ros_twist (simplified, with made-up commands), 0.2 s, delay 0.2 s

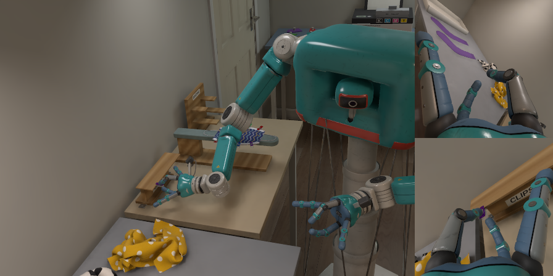R 527 -472 92, 42 -89 -16, -21 8 -97, 12, tips 0 -13 123, 95 0 109, 0 13 123, -95 0 110. L 535 159 245, 94 -34 -9, 8 -4 100, 18, tips 0 16 123, 95 0 110, 0 -16 123, -96 0 109. Base. Camera 1278 649 988, -58 -66 -48, -71 70 -10

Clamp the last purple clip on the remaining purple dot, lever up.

right_twist: {linear: {x: 0.000, y: 0.000, z: 0.000}, angular: {x: 0.00, y: 0.00, z: 0.00}}
right_gripper: {position: 0.004}
right_thumb: {thumb_x: 0.000, thumb_y: 0.008, thumb_z: -0.006}
right_index: {index_x: 0.000, index_y: 0.000, index_z: 0.000}
right_middle: {middle_x: 0.000, middle_y: -0.018, middle_z: -0.008}
right_ring: {ring_x: 0.000, ring_y: 0.000, ring_z: 0.000}
left_twist: {linear: {x: 0.000, y: 0.000, z: 0.000}, angular: {x: 0.00, y: 0.00, z: 0.00}}
left_gripper: {position: 0.018}
left_thumb: {thumb_x: 0.000, thumb_y: 0.000, thumb_z: 0.000}
left_index: {index_x: 0.000, index_y: 0.000, index_z: 0.000}
left_middle: {middle_x: 0.000, middle_y: 0.000, middle_z: 0.000}
left_ring: {ring_x: 0.000, ring_y: 0.000, ring_z: 0.000}
cmd_vel: {linear: {x: 0.000, y: 0.000}, angular: {z: 0.00}}
